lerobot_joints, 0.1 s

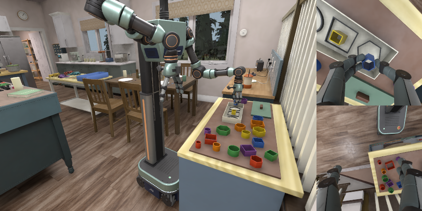R joints -19 111 130 -87 62 133, 363 -369 309, 0 0 -100, 0 100 0, 126, tips 0 -75 146, 12 74 147, -12 74 147. L joints 13 13 87 13 -99 -51, 487 322 82, 0 0 -100, -64 77 0, 21, tips 0 19 145, 12 -18 146, -12 -20 146. Torso joints 842. Base. Camera 781 -955 534, -61 71 -36, 77 64 -5
{"right_j1.pos": -19.1, "right_j2.pos": 111.3, "right_j3.pos": 130.0, "right_j4.pos": -86.5, "right_j5.pos": 61.9, "right_j6.pos": 132.8, "right_grip.pos": 100, "right_thumb_x.pos": 0.0, "right_thumb_y.pos": -74.9, "right_thumb_z.pos": 145.6, "right_index_x.pos": 11.5, "right_index_y.pos": 73.6, "right_index_z.pos": 146.7, "right_middle_x.pos": -11.5, "right_middle_y.pos": 73.6, "right_middle_z.pos": 146.7, "left_j1.pos": 12.8, "left_j2.pos": 13.3, "left_j3.pos": 86.7, "left_j4.pos": 13.2, "left_j5.pos": -99.3, "left_j6.pos": -51.0, "left_grip.pos": 17, "left_thumb_x.pos": 0.0, "left_thumb_y.pos": 19.5, "left_thumb_z.pos": 144.7, "left_index_x.pos": 11.5, "left_index_y.pos": -17.6, "left_index_z.pos": 146.0, "left_middle_x.pos": -11.5, "left_middle_y.pos": -20.1, "left_middle_z.pos": 146.3, "t1.pos": 841.6, "forward.pos": 0.0, "left.pos": 0.0, "turn_left.pos": 0.0}

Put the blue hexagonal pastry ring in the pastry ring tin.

{"right_j1.pos": -18.9, "right_j2.pos": 110.8, "right_j3.pos": 130.2, "right_j4.pos": -86.8, "right_j5.pos": 62.3, "right_j6.pos": 132.8, "right_grip.pos": 100, "right_thumb_x.pos": 0.0, "right_thumb_y.pos": -74.9, "right_thumb_z.pos": 145.6, "right_index_x.pos": 11.5, "right_index_y.pos": 73.6, "right_index_z.pos": 146.8, "right_middle_x.pos": -11.5, "right_middle_y.pos": 73.6, "right_middle_z.pos": 146.8, "left_j1.pos": 12.7, "left_j2.pos": 13.4, "left_j3.pos": 86.4, "left_j4.pos": 13.3, "left_j5.pos": -99.1, "left_j6.pos": -51.1, "left_grip.pos": 5, "left_thumb_x.pos": 0.0, "left_thumb_y.pos": 13.2, "left_thumb_z.pos": 142.6, "left_index_x.pos": 11.5, "left_index_y.pos": -14.5, "left_index_z.pos": 144.8, "left_middle_x.pos": -11.5, "left_middle_y.pos": -13.2, "left_middle_z.pos": 144.2, "t1.pos": 841.6, "forward.pos": -0.1, "left.pos": 0.0, "turn_left.pos": 0.0}
